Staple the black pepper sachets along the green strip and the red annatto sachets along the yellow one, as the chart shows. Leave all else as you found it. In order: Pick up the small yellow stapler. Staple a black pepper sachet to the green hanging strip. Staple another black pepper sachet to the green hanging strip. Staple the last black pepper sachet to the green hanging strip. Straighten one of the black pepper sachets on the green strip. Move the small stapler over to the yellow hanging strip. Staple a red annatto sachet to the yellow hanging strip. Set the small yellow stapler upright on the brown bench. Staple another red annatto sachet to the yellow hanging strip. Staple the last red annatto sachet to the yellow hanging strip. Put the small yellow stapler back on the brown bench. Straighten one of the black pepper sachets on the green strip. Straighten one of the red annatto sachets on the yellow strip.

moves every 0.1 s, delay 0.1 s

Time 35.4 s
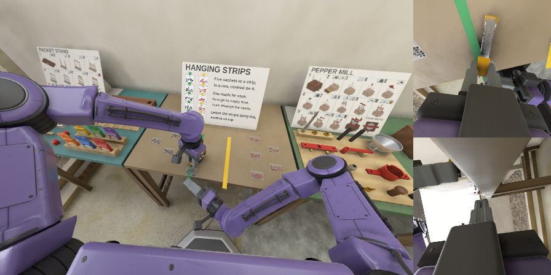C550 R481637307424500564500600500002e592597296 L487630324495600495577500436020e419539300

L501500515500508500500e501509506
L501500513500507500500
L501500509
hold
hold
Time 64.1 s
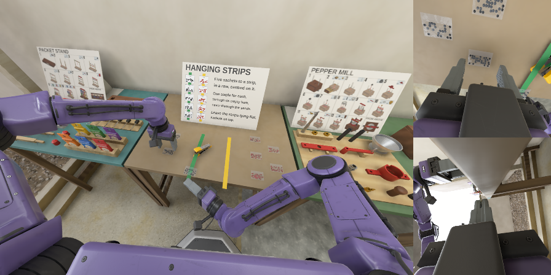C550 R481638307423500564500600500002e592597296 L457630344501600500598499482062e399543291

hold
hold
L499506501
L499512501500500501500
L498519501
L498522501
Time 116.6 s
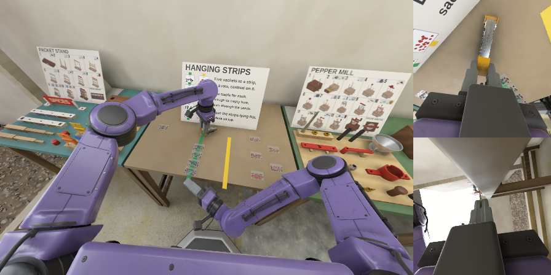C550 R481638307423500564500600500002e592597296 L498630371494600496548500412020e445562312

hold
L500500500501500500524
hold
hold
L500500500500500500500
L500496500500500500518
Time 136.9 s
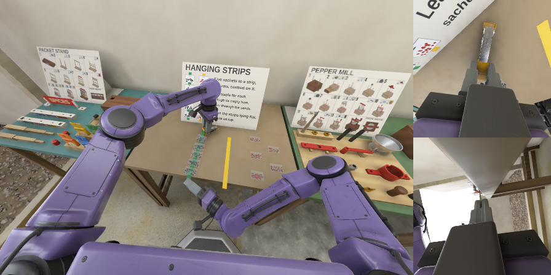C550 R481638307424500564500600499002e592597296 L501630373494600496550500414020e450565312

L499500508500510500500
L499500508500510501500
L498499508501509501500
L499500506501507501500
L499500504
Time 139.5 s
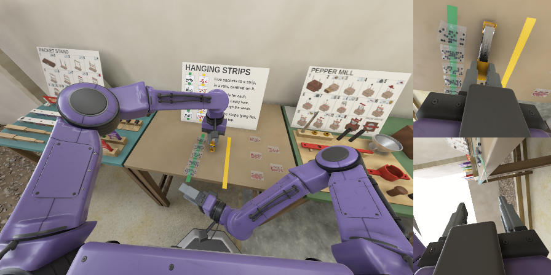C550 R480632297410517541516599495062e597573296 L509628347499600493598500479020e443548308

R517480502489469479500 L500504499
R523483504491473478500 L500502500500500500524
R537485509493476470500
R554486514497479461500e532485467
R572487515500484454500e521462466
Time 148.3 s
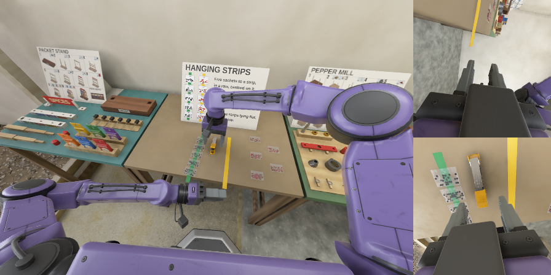C550 R510625345499600493598500480062e570542296 L518633291598517507517401499030e383604275

L503511497501482489500
L502511498501482489500
L502511498501483490500
L500512499500484491500
L499510500500488494500
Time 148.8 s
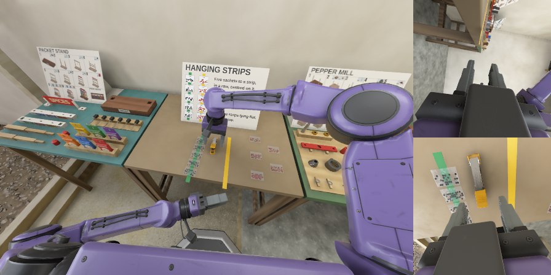C550 R510625345499600493598500480062e570542296 L520636289596503528503400500030e388625247

L498508501
L498504501500496499500
hold
hold
hold
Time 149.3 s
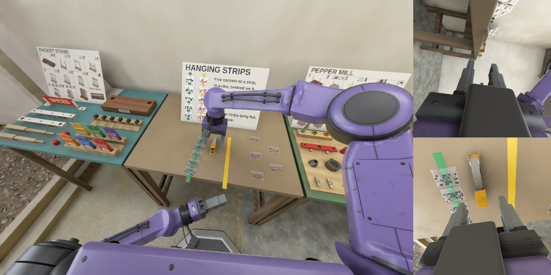C550 R510625345499600493598500480062e569542296 L519638290594500534500400500030e392630235

R500506499
R499512498500500500472
R499517498
R499517498
R500513499
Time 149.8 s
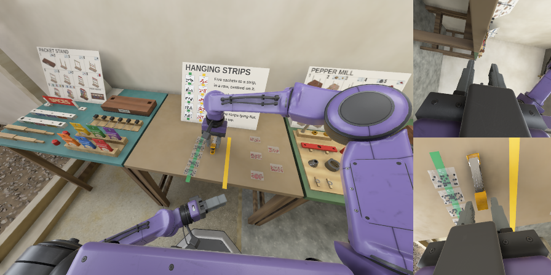C550 R509628345499600493598499480034e569543297 L519638290594500534500400500030e392630235

hold
hold
hold
hold
R500500500500500500467
hold
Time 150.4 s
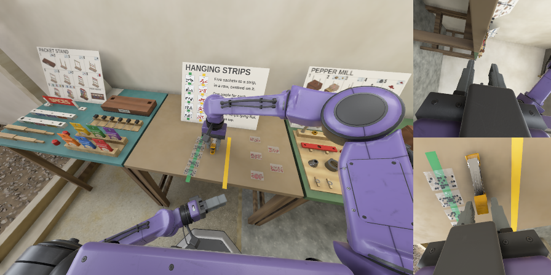C550 R509630345499600493598500480034e569544297 L519638290594500534500400500030e392630235

hold
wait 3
R500492499
R500486497500498500500
R502483488500487500500e511492494
R503486476500473500500e517493494
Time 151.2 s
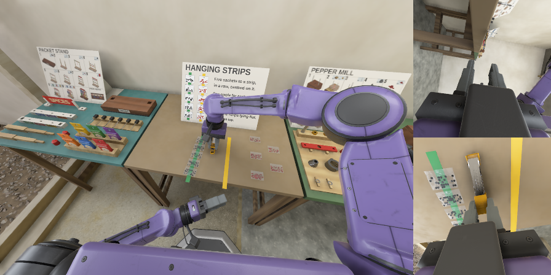C550 R509628344499600493598500481020e569542296 L519638290594500534500400500030e392630235

R505491465500459500500e524496494
R507495458500451500500
R507498454500447500500
R507499452500445500500e526501494
R507500452500445500500e525503495
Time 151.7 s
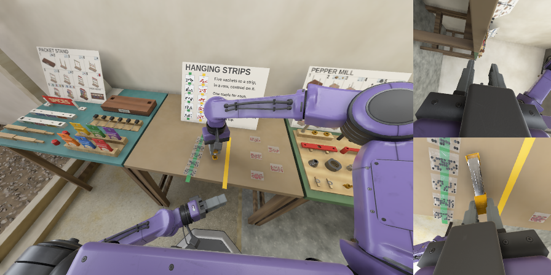C550 R511625331502600494594500534020e579540294 L519638290594500534500400500030e392629235

R507500455499447500500e523505496
R505500462499456500500e518505497
R504500471499467499500e512504498
R502500482500479499500
hold
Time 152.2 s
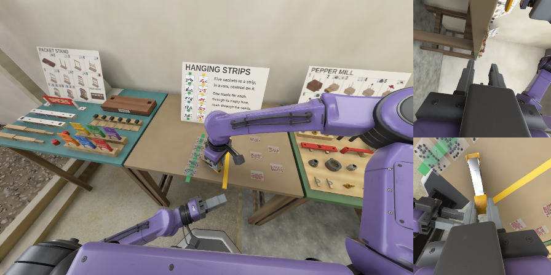C550 R513625316506600496558500582020e585542293 L519637290594500534500400500030e392629235

hold
hold
hold
L502500508
L504501515
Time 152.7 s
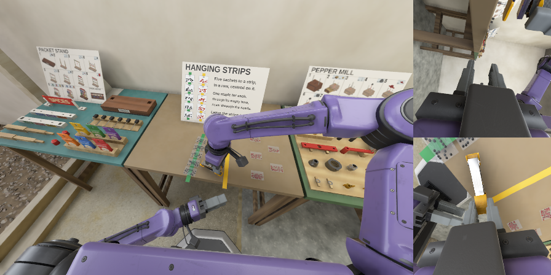C550 R514625314506600497552500585020e586542293 L519637290594500534500400500030e392629236

L506501522500499500500
L506501524
L505500522
L504500518
R500502500 L502500512
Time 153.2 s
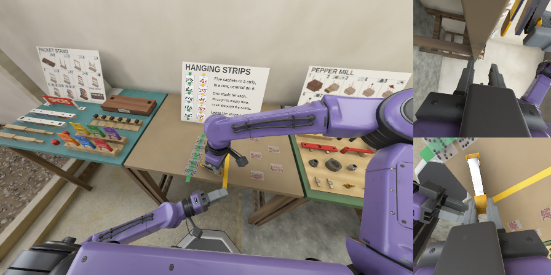C550 R514625314506600497553500585020e586542293 L521638297594500535500400500030e393631245

R500505499 L501500507500500500470
R501508499500500501500
R501510498
R501510498
R500510499
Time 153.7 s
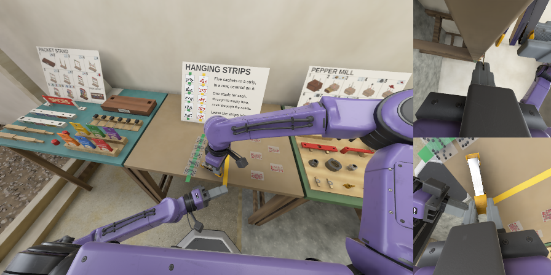C550 R514627314506600497553500585020e586543293 L521638300594500535500400500001e393631247

R500507499
hold
hold
hold
R500500500
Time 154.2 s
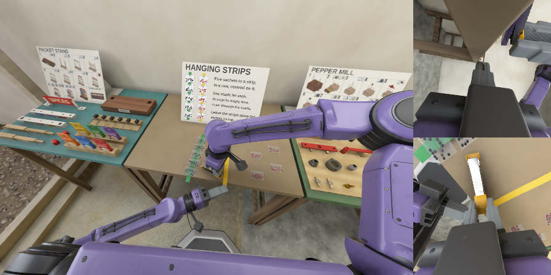C550 R514630314506600497553500585020e586544294 L521638300594500535500400500001e393631247

hold
L500499500
L500497500
L500494500
L500492500
R501500500 L500491499
R504500499
R508500499
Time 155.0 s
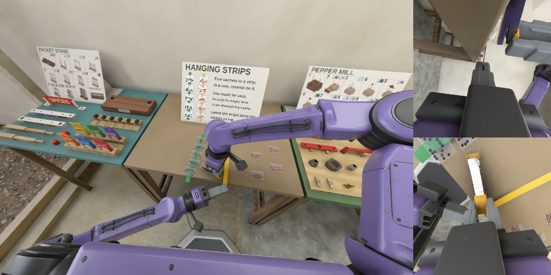C550 R514630314506600497553500585020e586544294 L521635300594500535500400500001e392629251

R511500498 L500498500
R513500498500501500500
R513500499500503500500
R513500502499507500500e511501496
R511500506499513500500e508501497
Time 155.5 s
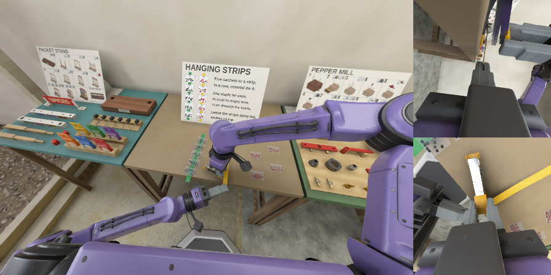C550 R518630313505600497554500584020e590543292 L521635300594500535500400500001e391628251

R508500510499519500500e504499498
R506500513500523500500e500497499 L501501500
R505500514500525500500e498496499 L500503500
R504500515500526500500e498496499 L500504500
R504500515500526500500e497496499 L500504500
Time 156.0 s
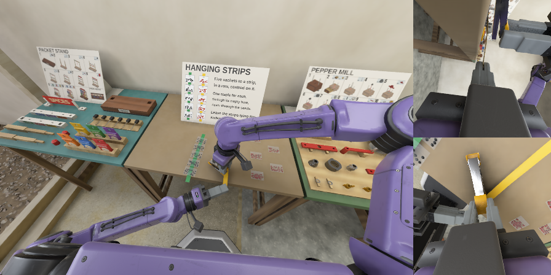C550 R521630317504600494573501568020e591543291 L522635299594500535500400500001e392629250

R504500515500525500500e497496499 L500504500
R504500513500522500500e497496499 L500504500
R503500509501516500500e498498499 L500504500
L500504500
hold
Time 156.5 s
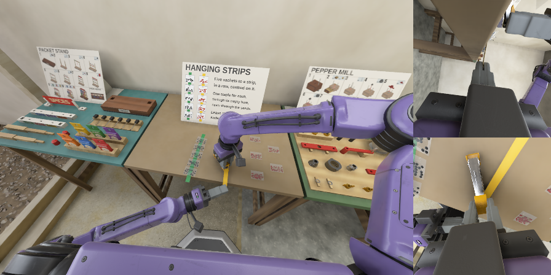C550 R522630322503600494590501544020e590542291 L521637300594500535500400500001e393630248

R500500501500501500500 L500502500
hold
hold
hold
R500500500500500500524
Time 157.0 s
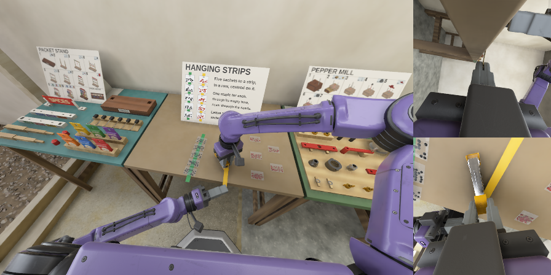C550 R522630322503600494591500542020e589542291 L521637300594500535500400500001e393630247

hold
hold
hold
R500499500500500500518
R500493499
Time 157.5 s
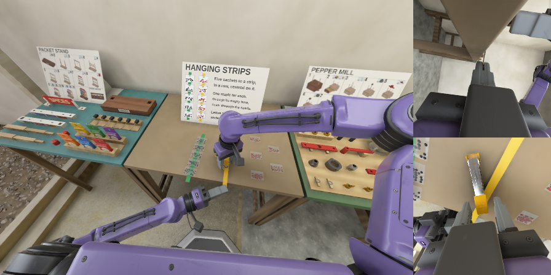C550 R522630322503600494591500542058e589542291 L521637300594500535500400500001e393630247

R503485499500501500500
R516480495501508500500
R533480491502517500500
R551489486503527500500e544487464
R563498482504534501500e553493457
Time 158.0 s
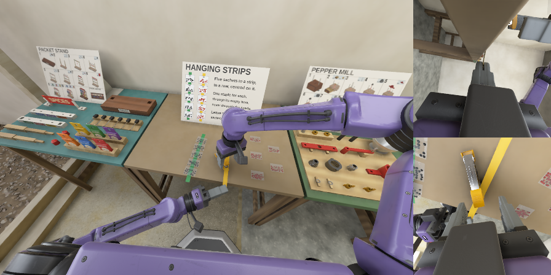C550 R527625321502600495594500534062e596537285 L522637300594500535500400500001e394631247

R568509480504537501500e555500454
R567515480503536500500e551505455
R554516483502530500500
R540513487502522500500
R524509492501513499500
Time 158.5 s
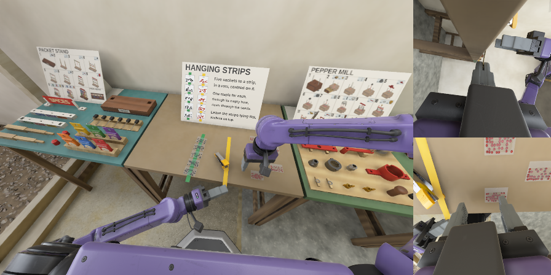C550 R551628314499600499600501491062e614538269 L521637300594500535500400500001e393631247

hold
R505502498500503499500
hold
hold
hold
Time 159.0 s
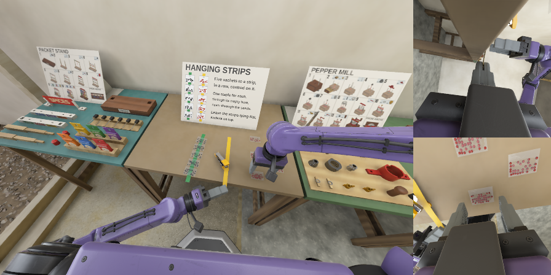C550 R555630313500600500598500482062e616539267 L521638300594500535500400500001e393631247

R500506501
R500513502
R500519502
R501522502500501500500
R500520501
R500517501e500508508
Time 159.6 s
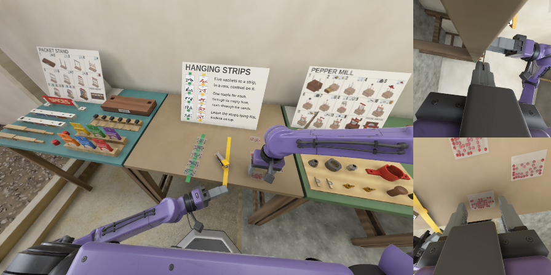C550 R555636313500600500598500482062e615540270 L521638300594500535500400500001e393631247

R500511501
R500506500
R500503500
hold
hold
R500503500500500500487
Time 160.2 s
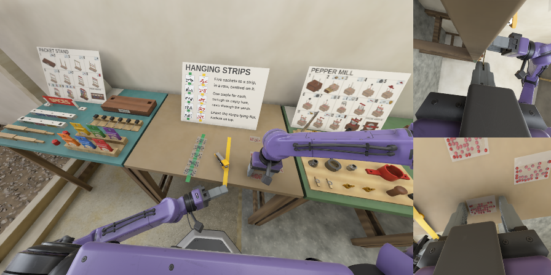C550 R555638314500600500598500481062e615542272 L521638300594500535500400500001e393631247

hold
hold
R500500500
hold
hold
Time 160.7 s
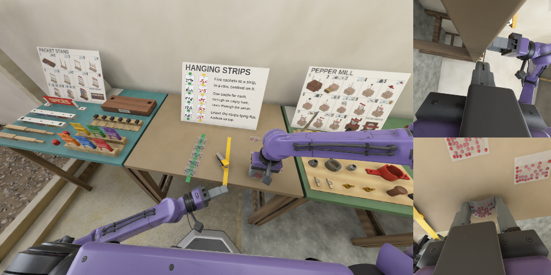C550 R555638314500600500598500481049e615542272 L521638300594500535500400500001e393631247

R500500500
hold
R500498500
R500493500
R500488500
R500484500
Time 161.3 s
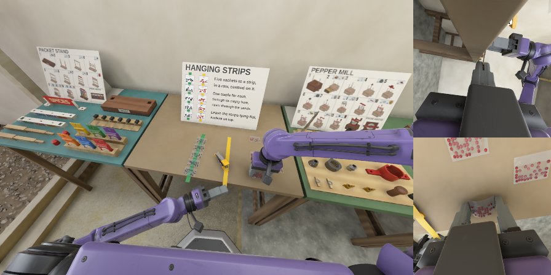C550 R555637314500600500598500481049e615541271 L521638300594500535500400500001e393631247

R500485500
hold
R500495500
hold
R500499500
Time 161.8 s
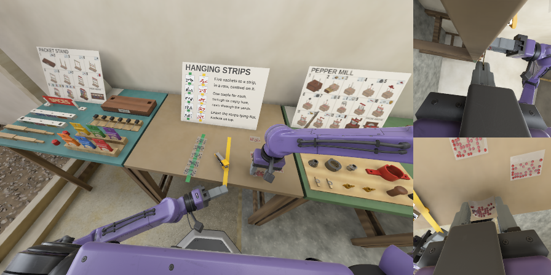C550 R555633314500600500598500481049e615540269 L521638300594500535500400500001e393631247

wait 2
R492499499
R482499497e489496511
R463498493500499500500e476491521
R448498491500498500500e464487528
R439499490e455486532
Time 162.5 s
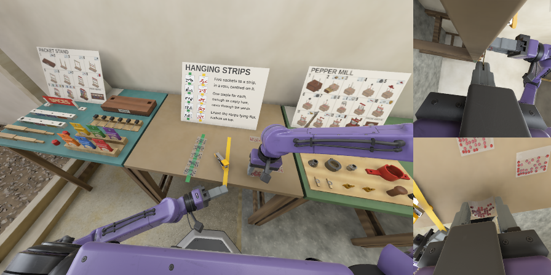C550 R549633313500600500598500482049e609537274 L521638300594500535500400500001e393631246

R437500492500498500500e451488532
R441503495
R448506499
R459509501
R470511503
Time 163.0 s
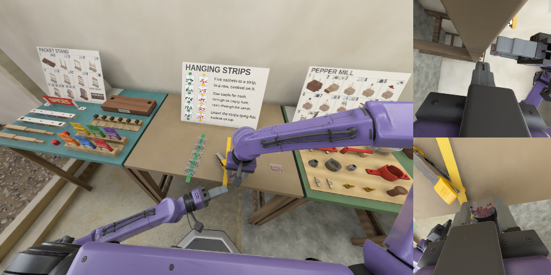C550 R528633311501600500599499483049e591534285 L522638300594500535500400500001e393631247

R482513502
R491513501
R496510501500500501500
R499506500500500501513
Re503505502
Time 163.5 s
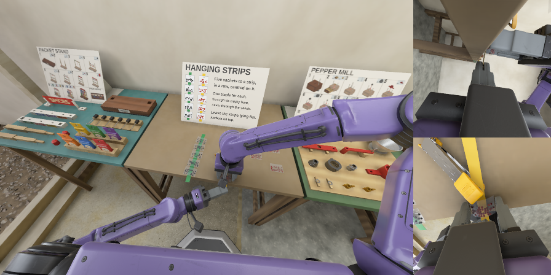C550 R521638311501600500599499484049e586535288 L521638300594500535500400500001e393631247

hold
hold
hold
hold
R500491501
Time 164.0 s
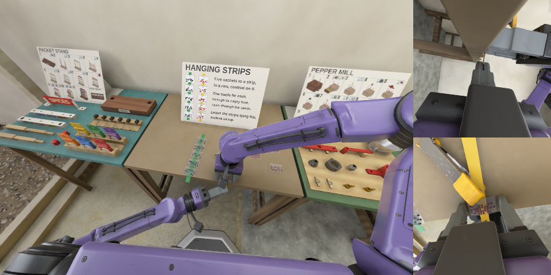C550 R521638311500600500599500484062e587536289 L521638300594500535500400500001e393631247

R500483503500498500500
R500480509498487500500
R501482516497474500500e509510503
R501487523495462499500e509520510
R502491527495457499500e507525513
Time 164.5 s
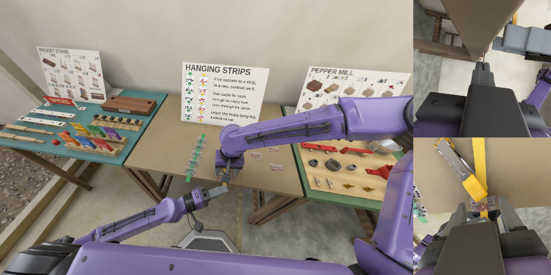C550 R522632315501600498600500503062e590537288 L521638300594500535500400500001e393631247

R502494525495460499500
R502496519496469499500
R501497512498480500500
hold
hold
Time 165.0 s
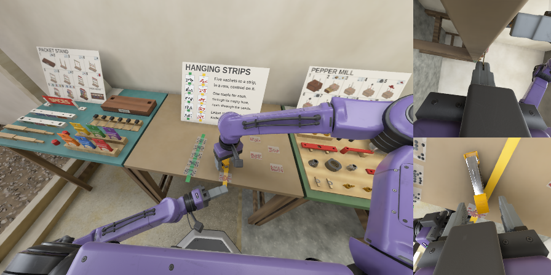C550 R522630322503600493591500541062e590543292 L521638300594500535500400500001e393631247

hold
hold
hold
R500500500500500500460
R500500500500500500460
R500500500500500500460
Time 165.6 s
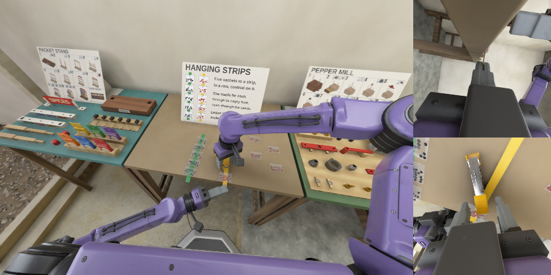C550 R522630322503600494591500543022e590543292 L521638300594500535500400500001e393631247

R500500500500500500478
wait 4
R500500498
R499500495
R499500492
R499500490
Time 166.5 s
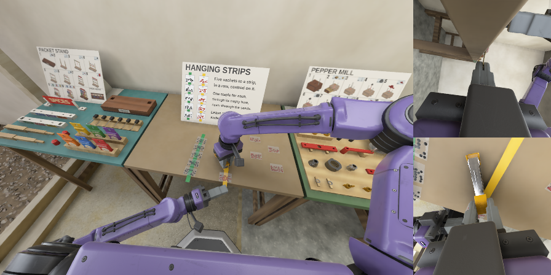C550 R522630321503600494591500542020e590543291 L521638300594500535500400500001e393631247

R498500489500499500500
R498500490
R498500490
R498500491
R499500493
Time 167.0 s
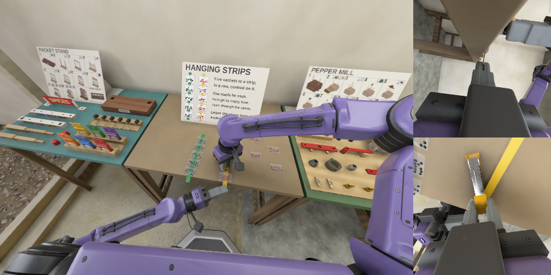C550 R521630318503600494590500543020e590542291 L521638300594500535500400500001e393631247

hold
hold
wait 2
R500500499
R500500498
hold
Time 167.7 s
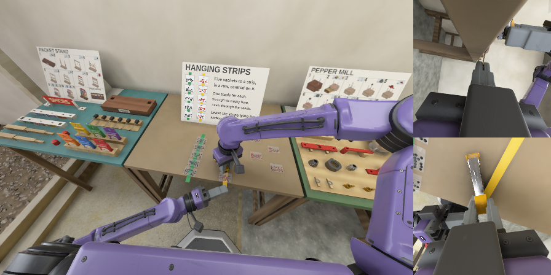C550 R521630316503600494590500543020e591541291 L521638300594500535500400500001e393631247

R500500499500500500512
hold
R500499500
R500492501e501499499
R499482502e502496497
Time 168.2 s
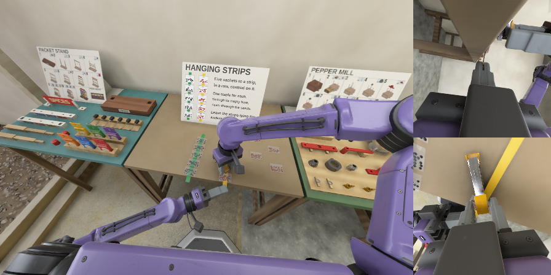C550 R521630316503600494590500543032e591541290 L521638300594500535500400500001e393631247

R498468507e501490494
R497457511e498486492
R496457513e496485492
R496464513e495488494
R497477509e496493497
